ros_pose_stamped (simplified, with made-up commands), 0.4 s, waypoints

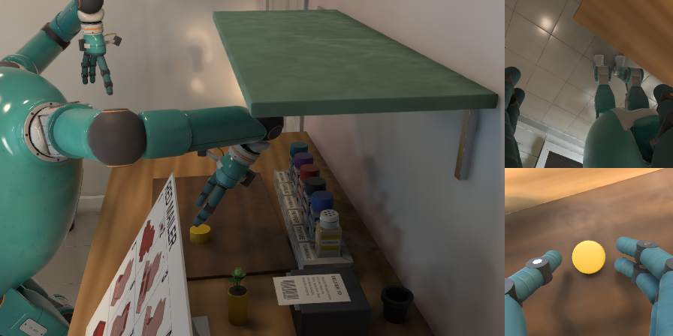R 252 -461 77, -40 36 -84, 67 74 0, 53, tips 0 -36 145, 12 34 147, -12 34 147. L 321 197 195, 0 1 -100, 0 -100 -1, 126, tips 0 75 145, 12 -74 147, -12 -74 147. Base. Camera -289 -1340 617, 56 73 -40, 80 -61 0
right_pose: {position: {x: 0.2522, y: -0.4606, z: 0.0771}, orientation: {x: -0.346, y: -0.895, z: -0.102, w: 0.263}}
right_gripper: {position: 0.0529}
right_thumb: {thumb_x: 0.0000, thumb_y: -0.0358, thumb_z: 0.1453}
right_index: {index_x: 0.0115, index_y: 0.0342, index_z: 0.1465}
right_middle: {middle_x: -0.0115, middle_y: 0.0341, middle_z: 0.1469}
left_pose: {position: {x: 0.3214, y: 0.1967, z: 0.1951}, orientation: {x: -1.000, y: 0.000, z: -0.001, w: 0.003}}
left_gripper: {position: 0.1261}
left_thumb: {thumb_x: 0.0000, thumb_y: 0.0751, thumb_z: 0.1454}
left_index: {index_x: 0.0115, index_y: -0.0741, index_z: 0.1465}
left_middle: {middle_x: -0.0115, middle_y: -0.0741, middle_z: 0.1465}
base: {forward: 0.0000, left: 0.0000, turn_left: 0.000}

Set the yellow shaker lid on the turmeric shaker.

right_pose: {position: {x: 0.2498, y: -0.4604, z: 0.0598}, orientation: {x: -0.346, y: -0.895, z: -0.102, w: 0.261}}
right_gripper: {position: 0.0528}
right_thumb: {thumb_x: 0.0000, thumb_y: -0.0355, thumb_z: 0.1460}
right_index: {index_x: 0.0115, index_y: 0.0348, index_z: 0.1467}
right_middle: {middle_x: -0.0115, middle_y: 0.0350, middle_z: 0.1469}
left_pose: {position: {x: 0.3212, y: 0.1966, z: 0.1953}, orientation: {x: -1.000, y: 0.000, z: -0.001, w: 0.003}}
base: {forward: -0.0002, left: -0.0001, turn_left: 0.000}
